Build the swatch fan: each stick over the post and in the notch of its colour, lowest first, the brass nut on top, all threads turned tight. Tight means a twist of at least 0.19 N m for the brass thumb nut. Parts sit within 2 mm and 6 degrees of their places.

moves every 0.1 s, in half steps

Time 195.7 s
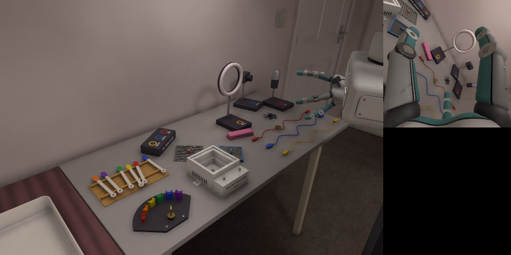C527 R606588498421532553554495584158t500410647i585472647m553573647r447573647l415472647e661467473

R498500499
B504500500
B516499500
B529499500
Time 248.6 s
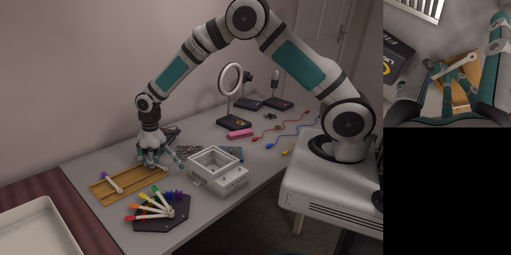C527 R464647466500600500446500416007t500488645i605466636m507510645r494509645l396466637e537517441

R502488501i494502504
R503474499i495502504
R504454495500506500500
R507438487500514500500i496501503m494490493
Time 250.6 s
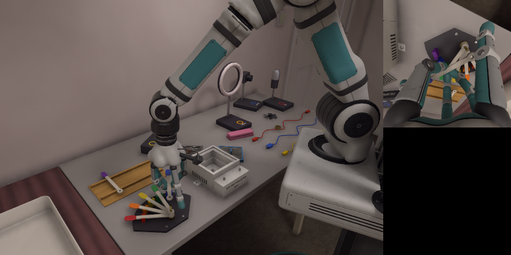C527 R484631417500600501401500485007t500488645i594470644m506510645r493509645l400468640e557497418

hold
hold
Ri506498496m495489493r506488493
hold
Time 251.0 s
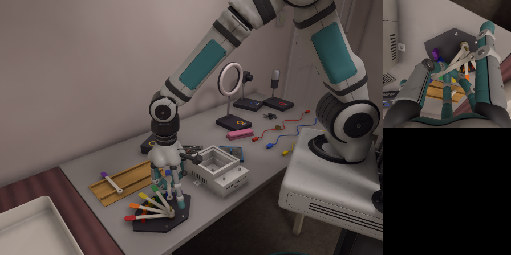C527 R484631417500600500401500484007t500488645i595469643m507509645r494509645l400468640e557497418

hold
R502508501499498502500
R503518499
R503526499502496501500
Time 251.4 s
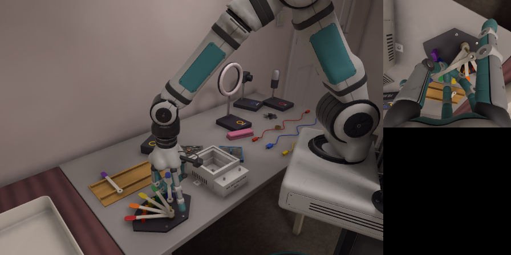C527 R484633416500600500401500484007t500487645i597469642m507509645r494509646l400468640e556498418

R502526501
R502522501
R504516501
R504508501
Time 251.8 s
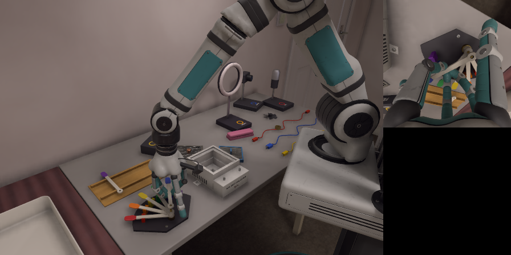C527 R484639416500600501402500482007t500487645i597469642m507509645r494509646l400468640e552500417

R502502501
hold
hold
hold
R504502501499500502500
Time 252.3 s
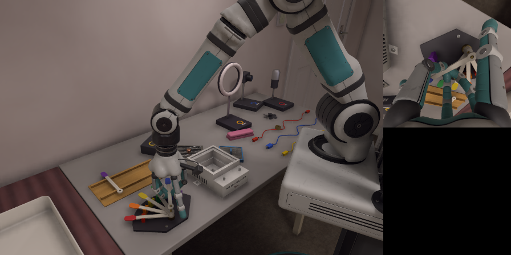C527 R484639416499600501402500482007t500487645i597469642m507509645r494509646l400468640e552500417

R504504501500500506500
R504506501498500512500
R506506502496500518500
R506506502496500522500
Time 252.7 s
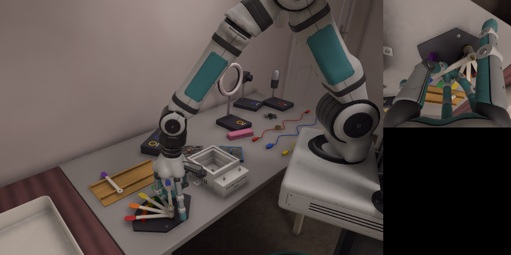C527 R484641417491600500402491482007t500487645i597469642m507509645r494509646l400468640e554499418

R506506500497500520500t500510494i502499499m496492495r504491494
R504504501499500515500t500503498i501500500m499497498r501497498
R502502501499500510500t500499500m501500500r500501500
Ri499500501m501501500r500501500
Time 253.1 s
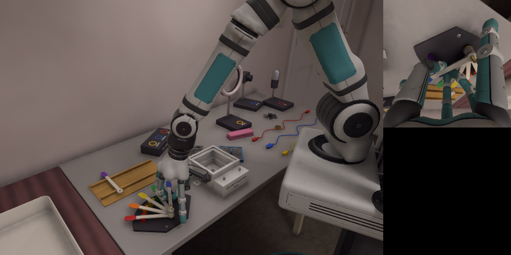C527 R484642417480598498404480483009t500486646i598469642m507509645r493509646l400468640e556497418

Rr500501500
Rt500500499m501502500r500501500
Rt500498499i502500499m503504500r498503500l499500499
Rt500497500
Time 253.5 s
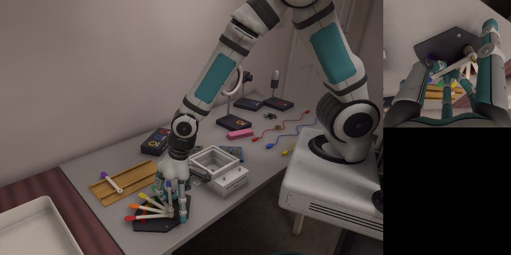C527 R484642416479598498404479482013t500484645i598468642m508511644r492511646l400468640e556497418

Rt500497500i501500499m504504501
Rt500499500m503504502
R502496501t500501500m503504502
R502490501
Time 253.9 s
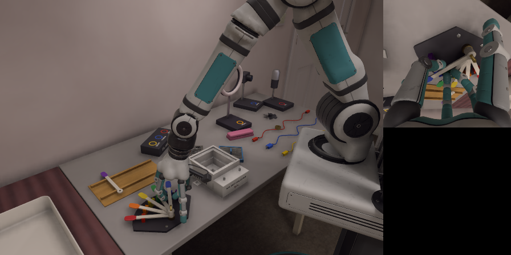C527 R484642416479598498404479482017t500482645i598469641m509513644r491513646l403469642e556497418

R499482502m503504502
R485470507502498501500i503499498m501501501r499501500l494498496
R465464515503494499500t500499501i515495488m500501501r499502501l484494487
R442476526506484494500t500500501r500501500
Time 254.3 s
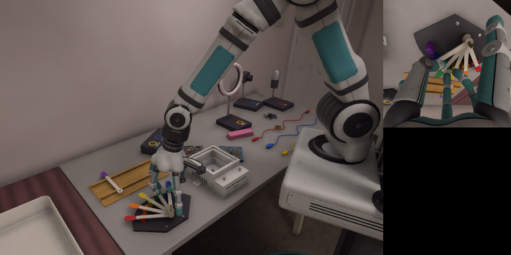C527 R480636418480598499404480480019t500483646i601467639m512516646r490513646l398467639e558496419

R424494535508476490500t500504498i508497493m498497498r502497498l491497492
R415504538508472490500t500499500i505498496m499498500r499501500l496499496
R413506537506470489500r499501501
R415506538504468489500m500500501l498499498
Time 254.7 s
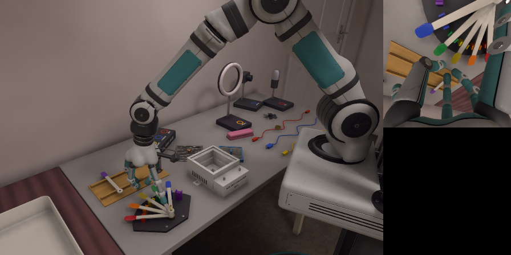C527 R460637427489599500410491457019t500482646i612464629m510514646r490514646l388464630e545505422

R415508536502468488500t500499501
R415508536501470490500
R417508537501470490500
R427506532501476492500
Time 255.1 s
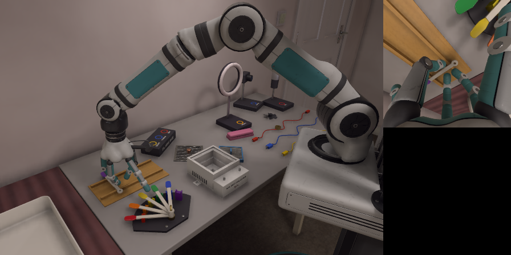C527 R441639434499600500422499437020t500482647i613463629m510514647r489515647l387463629e531521425

R440504526501484496500
R460500518500492500500
R477500511
R490498505
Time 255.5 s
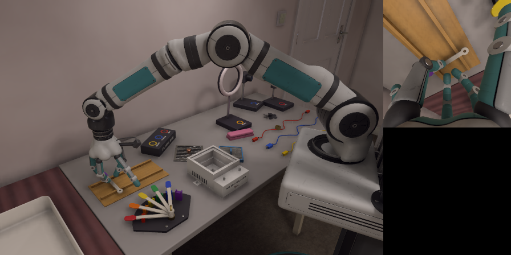C527 R433640438500600500425500433020t500482647i613463629m510514647r489515647l387463629e524531427

hold
R502498501
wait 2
R504506501500498500500
R504514501
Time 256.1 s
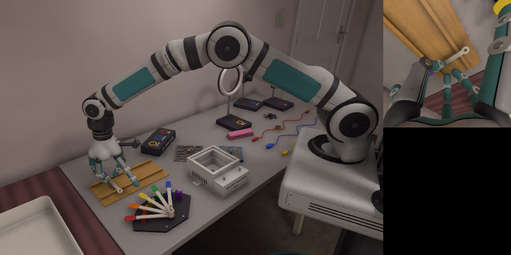C527 R433641438500600500426500433020t500482647i613463629m510514647r489515647l387463629e524532428

R504524501
R502526501t500502500m499499500r501498500
R502522501t500505500m497496500r503496500
R502516501t500505500r503496500
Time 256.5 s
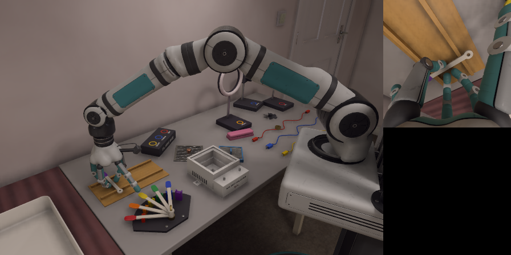C527 R433646438500600500426500433017t500484647i613463629m510513647r490513647l387463629e522534428

Rt500505500m497496500r503496500
R504500501t500504498i499500501m498497498r503497498
Rt500510494i495501504m495493495r505493495l505502504
Rt500515490i494502505m493489491r508489491l506502505
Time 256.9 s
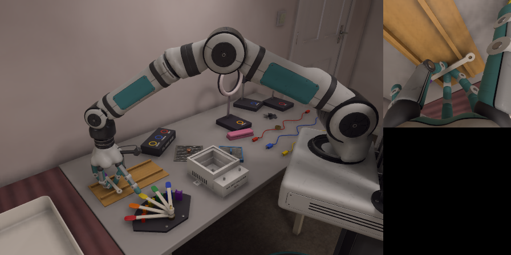C527 R433647438500600500426500433010t500487646i612463630m507511646r493511646l388463630e522535428

Ri494502505r507489492l506502505
Ri494502505l506502505
R502496501i494502505l506502505
R502486501i494502505m494490494l506502504
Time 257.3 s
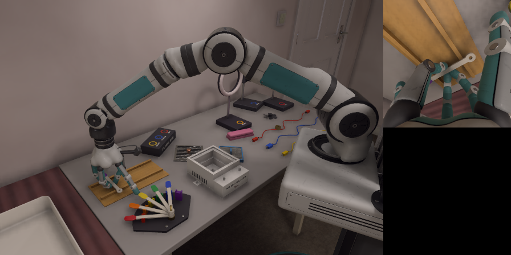C527 R433647438500600500426500433008t500488646i605466635m507510645r494510646l395466635e522535428

R502474501i494502504l506502504
R507454498500506500500i494502504l506502504
R517438495500512500500i495502503r505489493l507502504
R534442487500522500500t500514491i495502503l507502504
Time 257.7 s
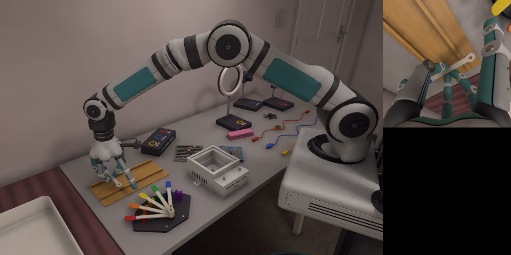C527 R434639437500600500423500436008t500488646i598468641m507510645r494510646l403468641e525529427

R556458479500532500500i495502503l507502504
R566476474500536500500l506502503
R571488474500536500500
R571494474500536500500
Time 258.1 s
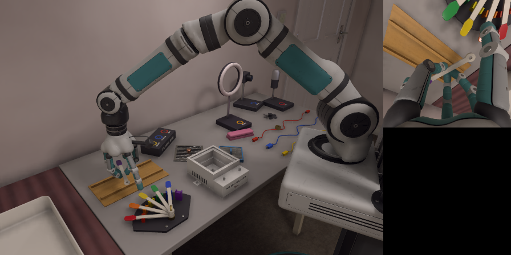C527 R446633433500600500411500455008t500488646i593470643m507510645r494510646l409470644e534516424

R571494474498536499500
R571494472499534497500
R571494472501534498500
R571494472500536500500
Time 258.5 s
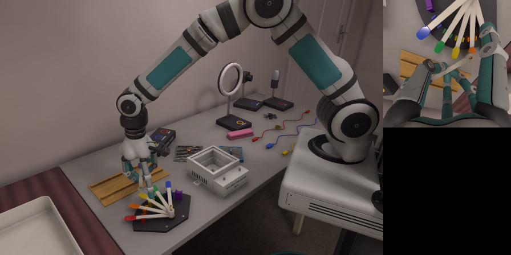C527 R463632426500600500401500484008t500488646i593470644m507510645r494510646l411471645e544506422

R571494472500536500500
R571494474498536499500
R571496474498534499500
R571496474500530500500
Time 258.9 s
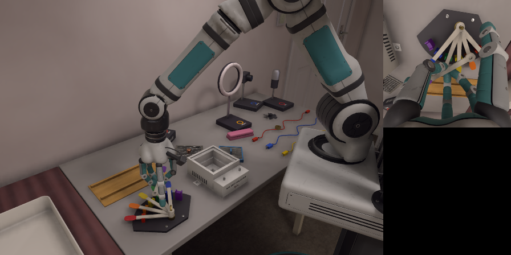C527 R476631421500600500400500508008t500488646i593470644m507510645r494510646l411471645e553499419

R566494476501524498500
R548496483i499500500m495489493r504489493
R529498489498504499500
R515498495
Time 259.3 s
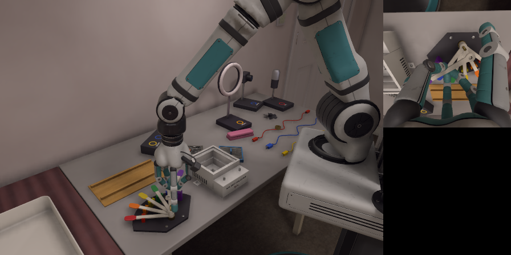C527 R489631416500600500403500522008t500488646i592470644m507510645r493510645l411471645e560495418

Ri497501501m495489494
hold
hold
hold
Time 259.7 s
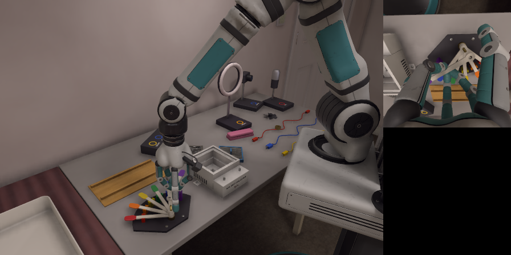C527 R489631416500600500403500522008t500488646i589471645m507510646r493510645l411471645e560495418

hold
hold
R504508501
R504518501501498498500
R502526501499498497500
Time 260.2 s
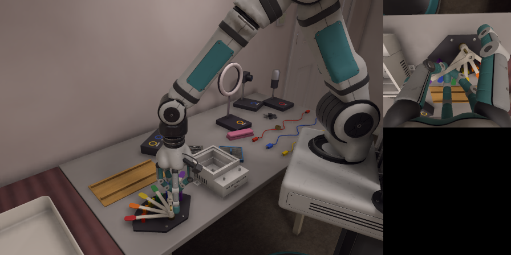C527 R489632416500600500403501522008t500488646i589471645m507510646r493510645l411471645e559496418

R502528501
R503522503
R504516501
R502510501500500500500
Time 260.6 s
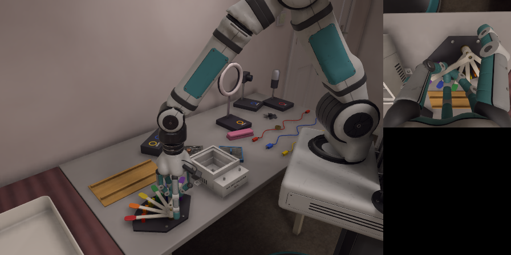C527 R489638416501600499402502522008t500488646i589471645m507510646r493510645l411471645e555498418

hold
hold
hold
R504500501501500504500m496489493r504489494
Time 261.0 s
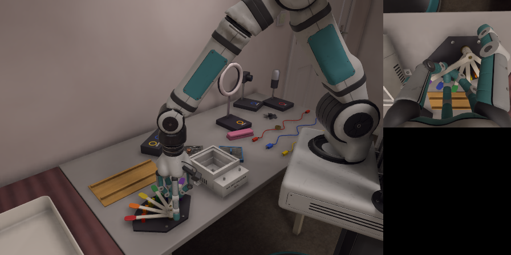C527 R489639416501600499402501522008t500488646i589471645m507510646r493510645l411471645e554499418

R504502499502500511500
R504504499505500521500
R506506500506500525500t500511493m497491495r503491495
R506506500505500521500t500504498m499497499r501497499
